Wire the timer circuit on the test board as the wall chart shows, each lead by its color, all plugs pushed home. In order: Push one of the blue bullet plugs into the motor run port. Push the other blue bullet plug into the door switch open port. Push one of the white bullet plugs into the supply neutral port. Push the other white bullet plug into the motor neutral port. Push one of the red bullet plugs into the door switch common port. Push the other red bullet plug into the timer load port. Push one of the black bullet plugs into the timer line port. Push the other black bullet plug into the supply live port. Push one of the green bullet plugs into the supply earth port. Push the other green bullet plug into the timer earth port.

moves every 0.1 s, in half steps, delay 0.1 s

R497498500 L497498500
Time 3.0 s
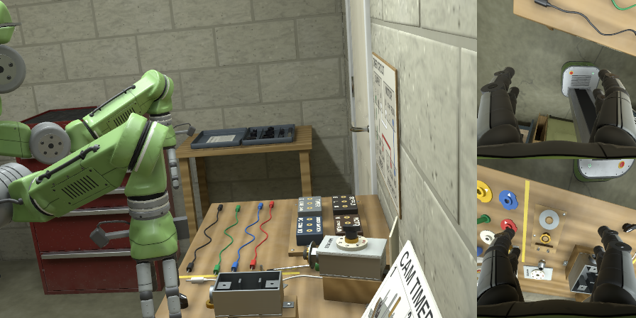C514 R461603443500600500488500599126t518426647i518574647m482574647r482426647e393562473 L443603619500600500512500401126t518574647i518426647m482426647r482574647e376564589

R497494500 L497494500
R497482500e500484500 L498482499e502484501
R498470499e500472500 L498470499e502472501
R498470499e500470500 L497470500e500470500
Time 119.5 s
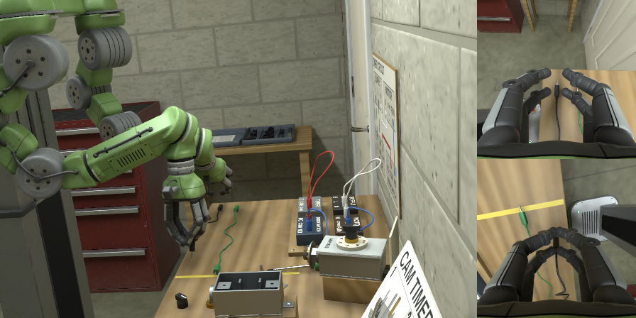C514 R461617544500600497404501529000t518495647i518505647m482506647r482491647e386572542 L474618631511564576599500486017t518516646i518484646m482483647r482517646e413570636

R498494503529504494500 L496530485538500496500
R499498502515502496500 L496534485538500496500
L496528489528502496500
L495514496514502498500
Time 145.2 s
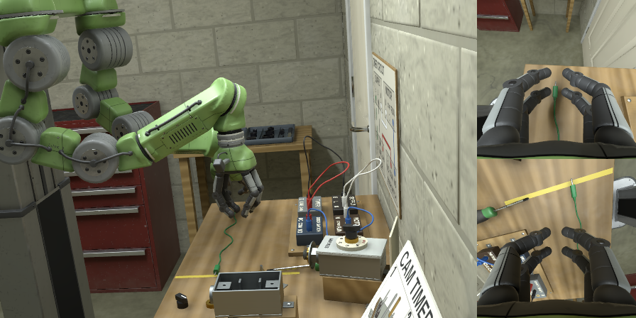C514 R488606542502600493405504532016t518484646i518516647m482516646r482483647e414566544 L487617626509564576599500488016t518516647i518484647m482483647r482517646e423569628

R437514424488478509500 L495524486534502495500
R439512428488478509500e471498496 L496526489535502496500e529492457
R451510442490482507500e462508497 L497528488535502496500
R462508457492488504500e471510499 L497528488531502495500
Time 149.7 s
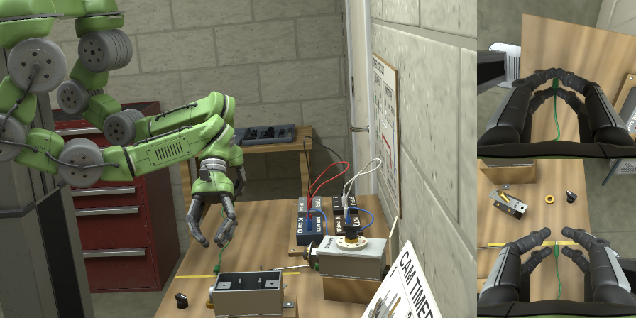C514 R475615530490574434401499515016t518484646i518516647m482516646r482483647e408569547 L484618617501599512600499501000t518504647i518494647m482490647r482506646e413568639

R500518517465500504500 L496492492464496501500
R498520516466500505500 L495494494466496502500
R499524514466500505500 L496496495479496502500
R500528513465498504500 L498498499
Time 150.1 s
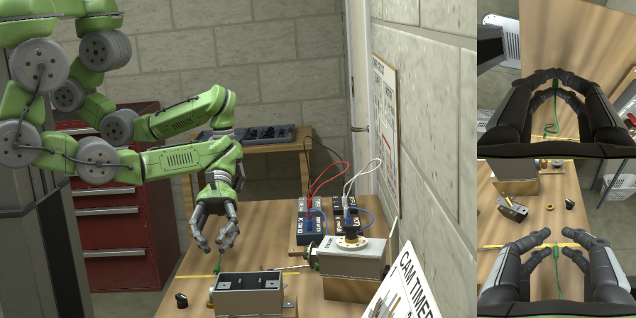C514 R475619533487554417401500515016t518484646i518516647m482516646r482483647e415569552 L484617615500599490600500504000t518504647i518494647m482490647r482506646e411568640

R500530513466498505500
R500528513468500506500
R498516509480500503500
R498506503493500500500
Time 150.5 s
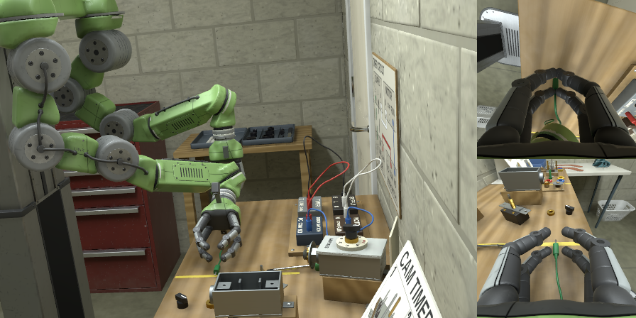C514 R476624535486534407401499515016t518484646i518516647m482516646r482483647e423571559 L484617615500599490600500504000t518504647i518494647m482490647r482506646e410568640

hold
hold
hold
hold
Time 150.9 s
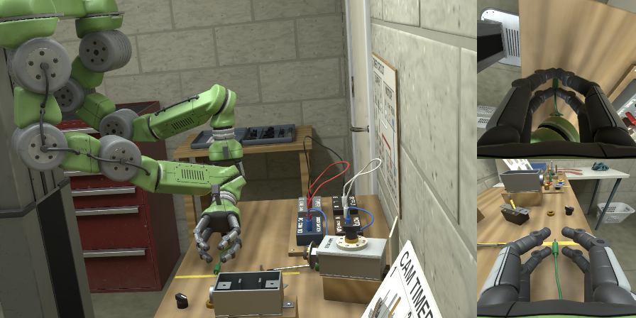C514 R476624535486534407401500515016t518484646i518516647m482516646r482483647e423571559 L484617615500599490600500504000t518504647i518494647m482490647r482506646e410568640

hold
R501512498500498500500 L499500504
R500522497500496500500 L500498510
R500520497e497512498 L499498514e502512501
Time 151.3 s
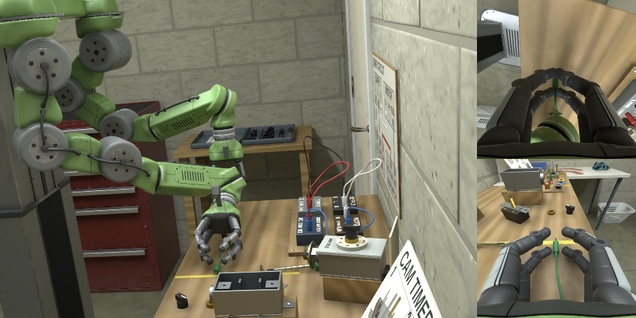C514 R476627535487534407401499513016t518484646i518516647m482516646r482483647e423573559 L484617616500599490600500504000t518504647i518494647m482490647r482506646e410568640

R498512499501498498500e500502500 L499498514m500520490e502514501
hold
R497502500
hold
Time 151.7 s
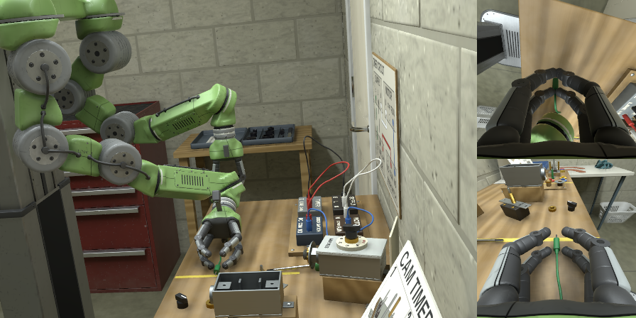C514 R476628534488534407401500512016t518484646i518516647m482516646r482484647e423573559 L484617618500599490600500504000t518504647i518494647m482490647r482506646e410570640

Rt500502500i500497500m500498500r500503500
Rt500504500i500495500m500496500r500506500
hold
Rt500504500i500495500m500496500r500507499
Rt500504500i500495500m500496500r500508499
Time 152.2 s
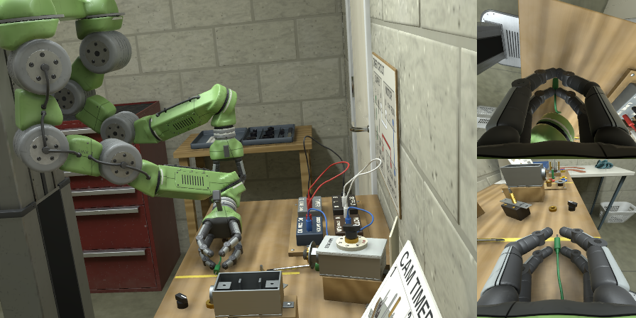C514 R477628535489534407401501512007t518488646i518511647m482513646r482486648e423573559 L485617618500599490600500504000t518504647i518494647m482490647r482506646e411570640

Rt500504500i500495500m500496500r500508499
Rt500504500i500495500m500495500r500507499
Rt500504500i500495500m500495500r500508499
Rt500504501i500497500m500499500r500504499
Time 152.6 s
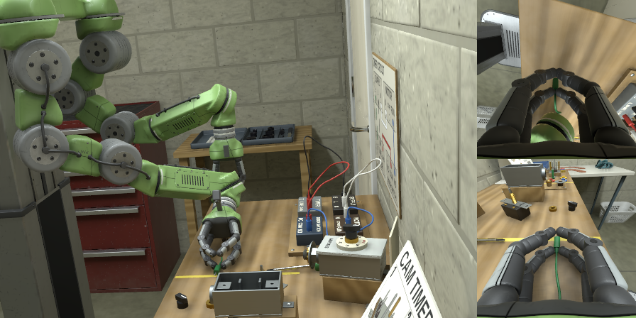C514 R476628535489534407401501512000t518492646i518507647m482510647r482489648e423573559 L484617618500599490600500504000t518504647i518494647m482490647r482506646e411570640

R494492498t500502498i500495497m500495497r500509496e494502495
R495480496503500502500t500502498m500495497
R498462496510500500500t500504498i500492497m500492498r500510497
R498456496517500497500t500509497i500487495m500486495r500515494
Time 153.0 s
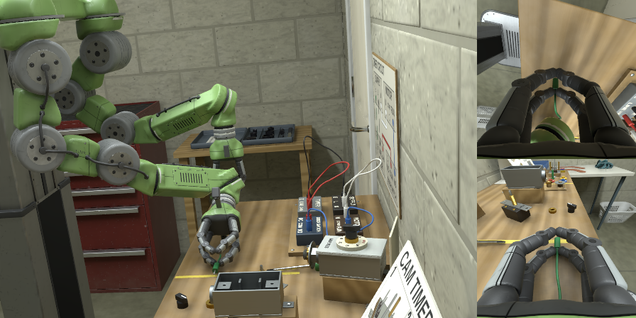C514 R476624534488537408401500512000t518493646i518505646m482510647r482492647e421572557 L485617618500599490600500504000t518504647i518494647m482490647r482506646e411570640

R497470498514500498500t500510496i500486494m500485494r500516493
R497488498i500485493m500484493r500518492
R498498499t500511495i500484492m500483492r500519491
Ri500483491m500482491r500520490
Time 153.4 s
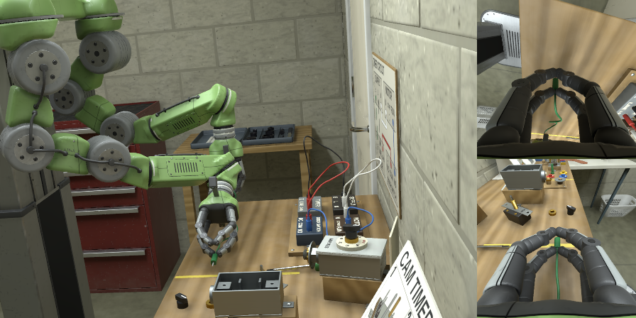C514 R476620534489543410401500512000t518494646i518505647m482509647r482493648e418570556 L484617618500599490600500504000t518504647i518494647m482490647r482506646e411570640

Rt500512494i500481490m500480490r500521489
Rt500513493i500480489m500479489r500522488
Ri500479489m500478489r500523488
R499496504501502498500
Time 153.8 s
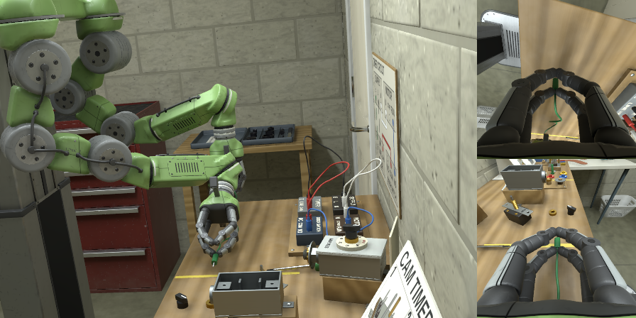C514 R476620534489543410401500512000t518494646i518505647m482509647r482493648e418570556 L484617618500599490600500504000t518504647i518494647m482490647r482506646e411570640

R506490522513508492500
R513482540524514485500e517472507
R516478549530518483500e518460509 Le500498500
R516476549530518483500t500513493e517464507 L502498501498496499500e500502500
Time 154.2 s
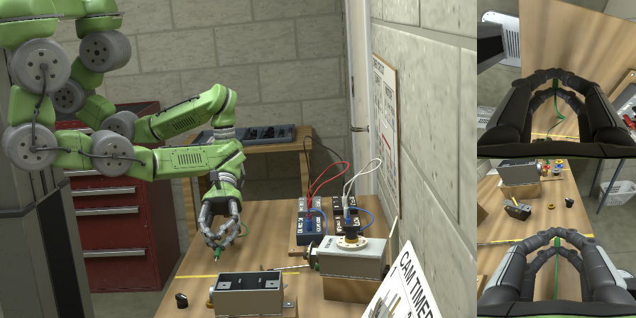C514 R478618541486556418402506521000t518494646i518505647m482509647r482493648e421565557 L485617618500599490600500504000t518504647i518494647m482490647r482506646e411570640

R514478548530518483500 L510496507497484498500
R514478548530518483500 L520490513495470496500
R514478548530516483500 L525486513495462496500
R519478549530516483500 L528486513495462496500
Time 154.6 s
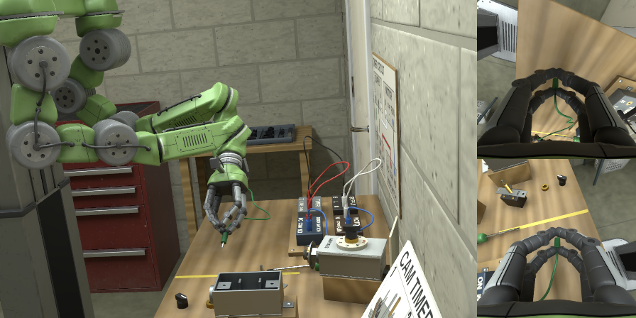C514 R482614552485574434407512535000t518494646i518505647m482509647r482493648e423561558 L488616620504599487597499522000t518504647i518494647m482490647r482506646e412570640

R523478547530518483500 L538486513494462495500
R530476547529518484500 L552486511494462495500
R537474545529518484500 L571482508495464496500
R546472546530516483500 L590482507495466496500
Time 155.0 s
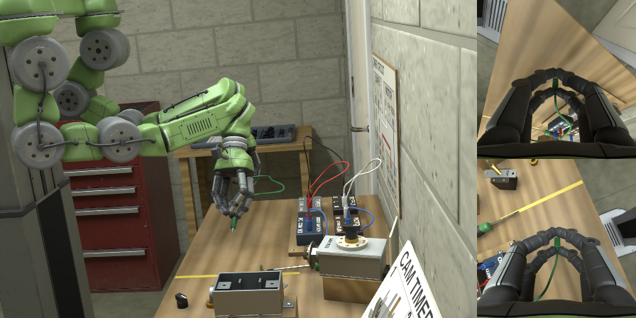C514 R488609563487588454414514549000t518494646i518505647m482509647r482493648e427560559 L500613622510598485588498548000t518504647i518494647m482490647r482506646e419568640

R555470543530516483500 L598482505495472496500
R563468542530518483500 L600482502497476498500
R569466541530518483500 L599480501498480496500
R573464542531518481500 L600480499498480496500
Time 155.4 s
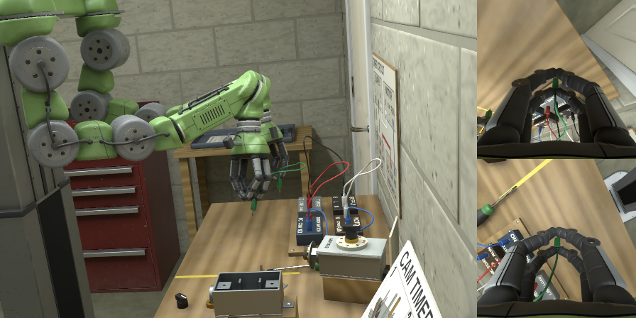C514 R500604572493596472422512561000t518494646i518505647m482509647r482493648e433560560 L519610623513598484578499562000t518504647i518494647m482490647r482506646e433566639

R573466542531516481500 L601482498498480496500
R571468542531516481500 L600482492498480496500
R567474544530516483500 L597484483496480495500
R561480542529518481500 L594486467496480495500
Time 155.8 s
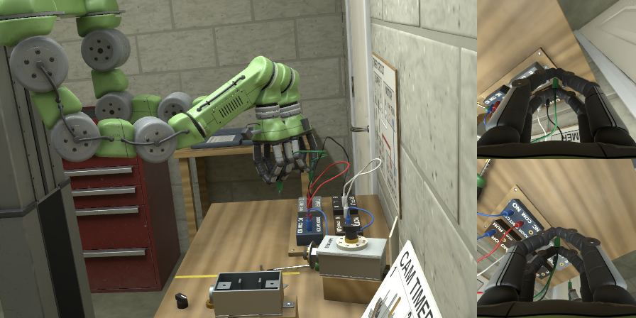C514 R518597583504600497432505574000t518494646i518505647m482509647r482493648e447564561 L543606622517597485567500574000t518504647i518494647m482490646r482506646e456558637

R547490540527516483500 L576492442498480496500
R531498535524512485500 L553496422498480496500
R513500520514508491500 L531500421499484494500
L516500437499490494500
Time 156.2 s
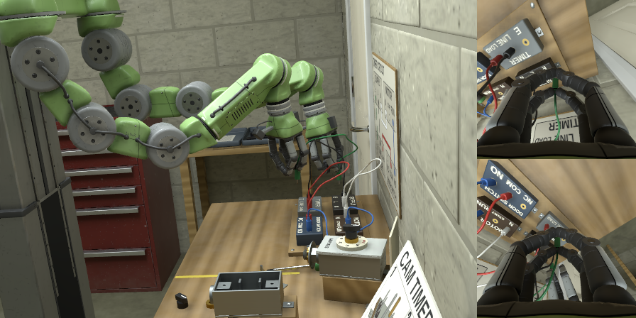C514 R526596590514599511439500580000t518494646i518505647m482509647r482493648e451567562 L556606611520597486557500582000t518504647i518494647m482490646r482506646e466553632

L505498464500496497500
R496500499
hold
hold
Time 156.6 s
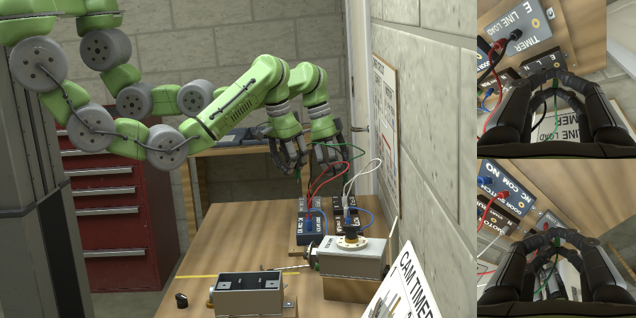C514 R526596591515598512440499580000t518494646i518505647m482509647r482493648e451568562 L557606604522597486554500584000t518504647i518494647m482490646r482506646e468551628

hold
hold
R495498496
hold
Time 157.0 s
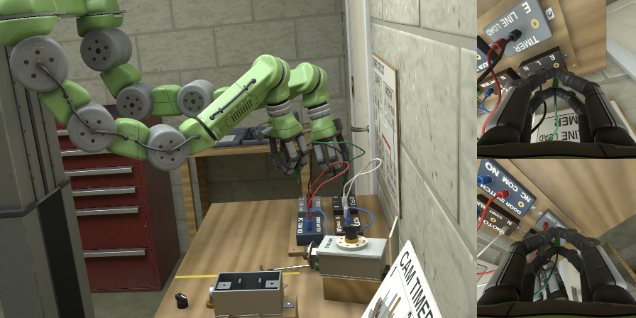C514 R526596591514598512440499580000t518494646i518505647m482509647r482493648e451568562 L557606604522597486555500584000t518504647i518494647m482490646r482506646e468552628

hold
hold
L489514504498500499500
L483528510
L486530509
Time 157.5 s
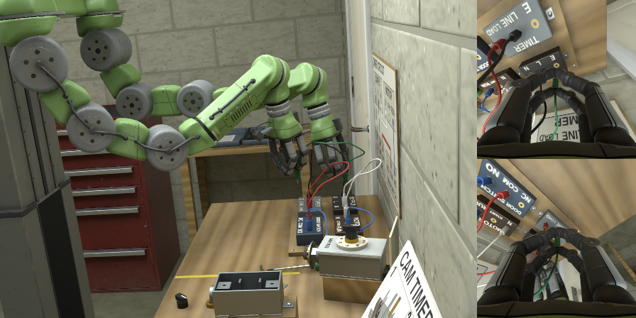C514 R526597590514598512440499580000t518494646i518505647m482509647r482493648e451568561 L556608605522596485555500584000t518504647i518494647m482490646r482506646e466554629

L494522505500500497500
L497516500
L497512498
L497510498
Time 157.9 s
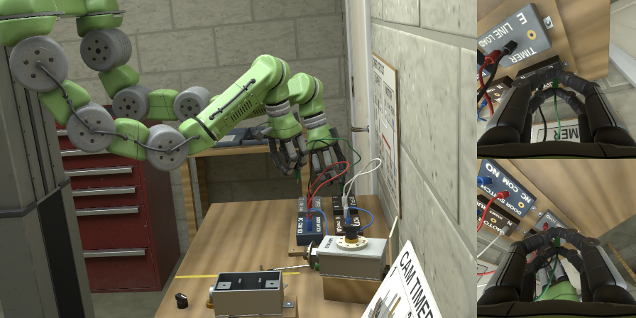C514 R526596591515598512440499580000t518494646i518505647m482509647r482493648e451568561 L555613606523596485555500584000t518504647i518494647m482490646r482506646e465556630

L496512499
L496514499
L494518501
hold
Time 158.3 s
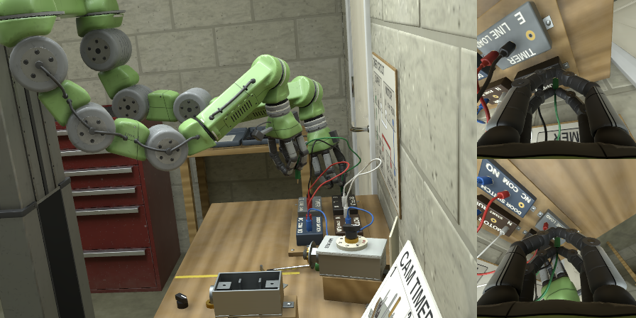C514 R526596590515598512440499580000t518494646i518505647m482509647r482493648e451568561 L555615606524596485554500584000t518504647i518494647m482490646r482506646e464558630

hold
L496510499
hold
hold
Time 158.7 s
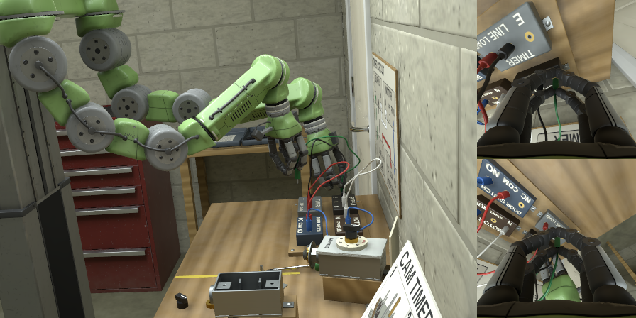C514 R526596590515598512440499580000t518494646i518505647m482509647r482493648e451568561 L555615606524596485554500584000t518504647i518494647m482490646r482506646e464558630

L493520500
L492530501
L490538503
L489538502
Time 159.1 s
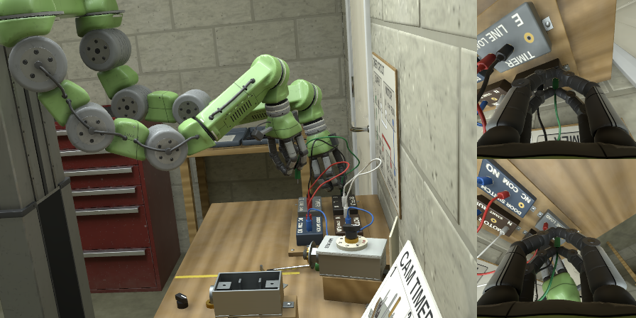C514 R526596590515598512440499580000t518494646i518505647m482509647r482493648e451568561 L555617606525596485554499584000t518504647i518494647m482490646r482506646e464559630

L489538502r500480490
L489538502
hold
hold
hold
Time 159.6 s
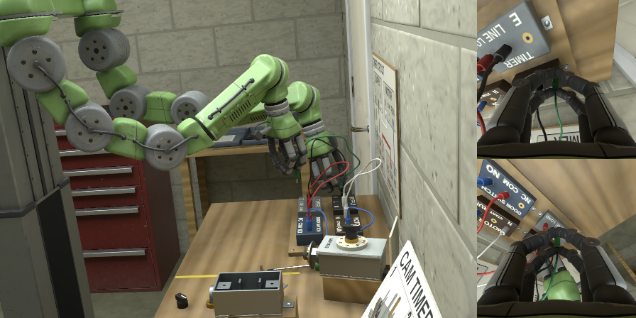C514 R526596590515598512440500580000t518494646i518505647m482509647r482493648e451568561 L555617606527595484554499584000t518504647i518494647m482490646r482506646e463559630

L493522500r500480490
L496508499t500492495i500515492m500514494r500487494
L498502499t500503498i500501497m500502498r500500498
L497498498t500511500i500491500m500494501r500509501
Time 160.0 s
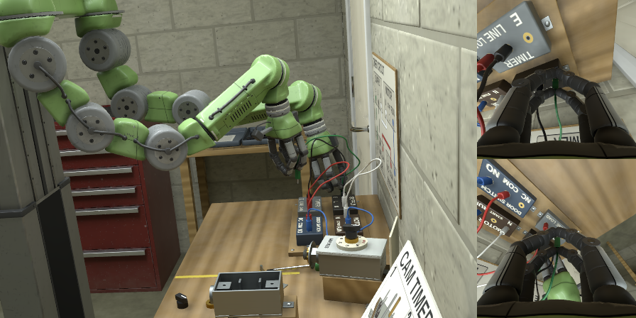C514 R526597590514598512440499580000t518494646i518505647m482509647r482493648e451568561 L556617606524596485554500584000t518506646i518494647m482490646r482506646e464558630

L496490499t500511500i500490500m500493501r500511501
L492478501m500493502r500511502
L479448512502502504500m500496501r500505501
L461424523504506505500m500499500r500501500
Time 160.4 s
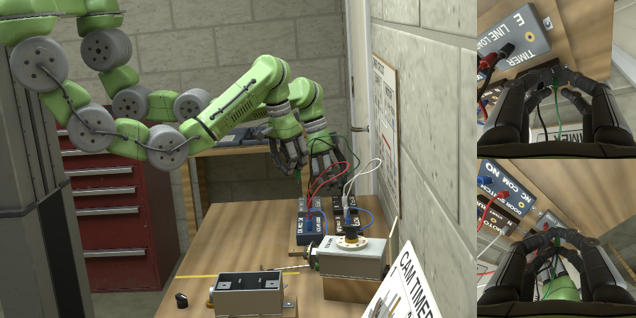C514 R526597590514598512440499580000t518494646i518505647m482509647r482493648e451568561 L554612607522596485555500584015t518516646i518485647m482483647r482517647e463557630

L438424534505508506500
L420446541506510509500
L411470543506510509500r500499500
R502498504 L407486545506510509500
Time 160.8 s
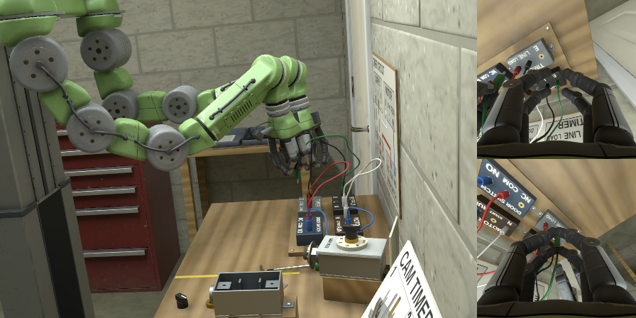C514 R526596591514598512440499580000t518494646i518505647m482509647r482493648e451568561 L539600615518598488560499580016t518516646i518484647m482483647r482517647e453556634

R519500529501504496500 L402498545506508509500
R535504553503508492500e512492514 L402502545506508509500e433520517
R539518561504510491500 L402506545506508509500
R535532553506510492500 L405506544506508509500
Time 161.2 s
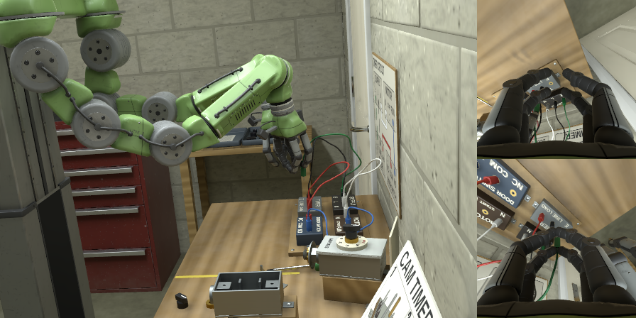C514 R532598599518598512444500583000t518494646i518505647m482509647r482493648e454566566 L519600624512599490565499576016t518516646i518484647m482483647r482516647e437560638

R523540537505506494500e504498511 L421502536504508508500e453528510
R510538517504504495500e498500503 L439502525504506508500e471532506
R502526504 L466502512
hold
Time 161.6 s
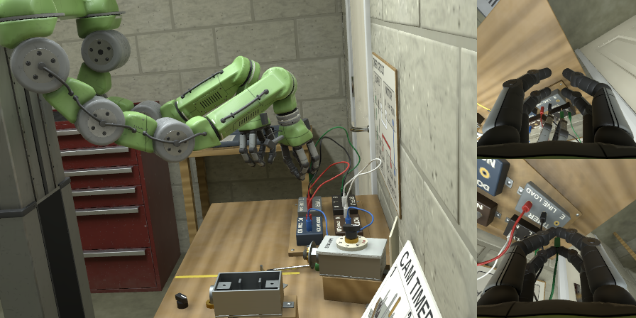C514 R536605605521597513447500585000t518494646i518505647m482509647r482493648e454565568 L507601630508599492568500574016t518516646i518484647m482483647r482516647e429564639

hold
hold
hold
hold
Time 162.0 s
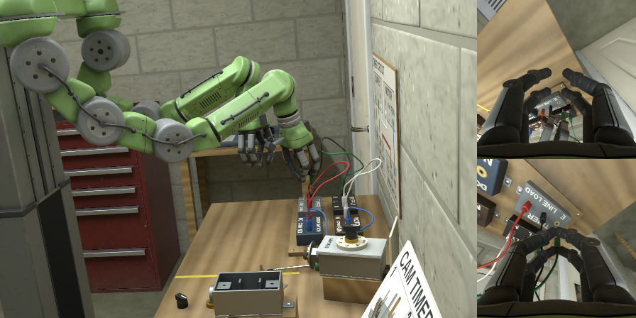C514 R536606605522597514447500585000t518494646i518505647m482509647r482493648e454566567 L507601630507599493568500573016t518516646i518484647m482483647r482516647e429564639

L496498499
hold
hold
hold
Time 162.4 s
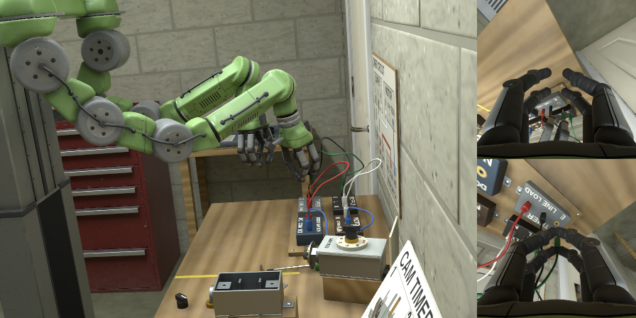C514 R536606605522597514447500585000t518494646i518505647m482509647r482493648e453566567 L506601631507599493568500573016t518516646i518484647m482483647r482516647e429564640

R488512493496500499500
R480524487493500500500
R483528490494500501500
R492520494
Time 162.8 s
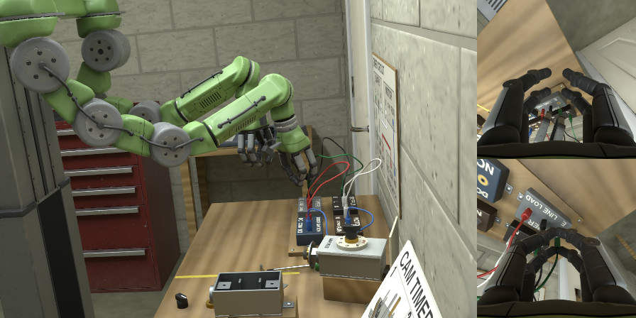C514 R534609603522597511447503585000t518494646i518505647m482509647r482493648e452568567 L506601631507599493568501573016t518516646i518484647m482483647r482516647e429564640

R497516498
R498514499
R498512499
R497512498
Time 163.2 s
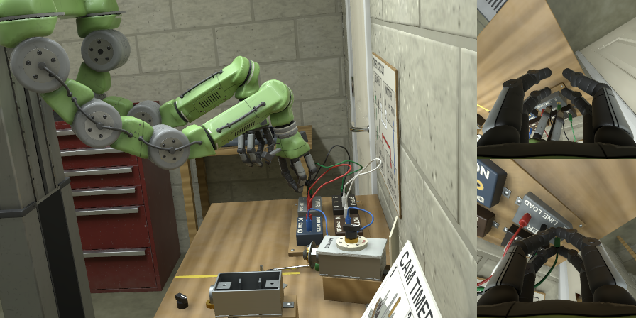C514 R534613603522597510447503585000t518494646i518505647m482509647r482493648e451569567 L506601631507599493568500573016t518516646i518484647m482483647r482516647e429564640

R495514496
R495518496
R497516498
hold
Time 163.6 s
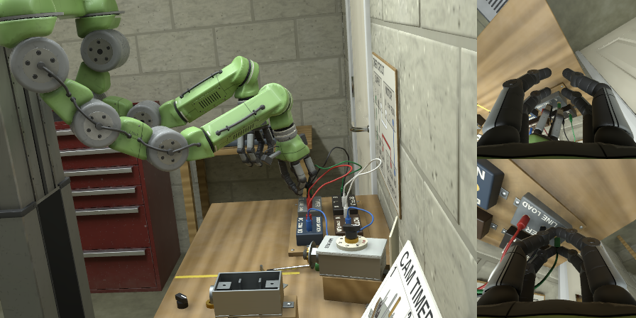C514 R533614603522597511447503585000t518494646i518505647m482509647r482493647e450570567 L506601631507599493568500573016t518516646i518484647m482483647r482516647e429564639

hold
hold
R495522496
R494532495
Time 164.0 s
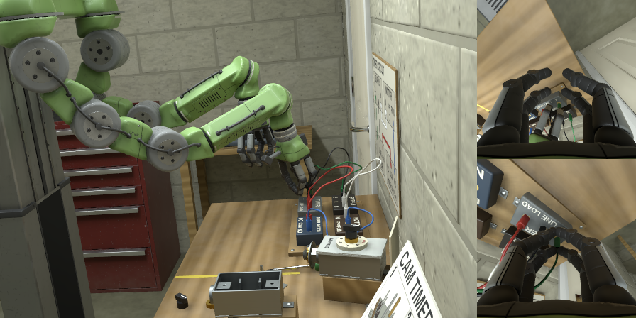C514 R534615603523597511447503585000t518494646i518505647m482509647r482493647e450570567 L506601631507599493568500573016t518516646i518484647m482483647r482516647e429564639

R492538494
R494538495
R494540495
Rt500512494i500481490m500481491r500521490
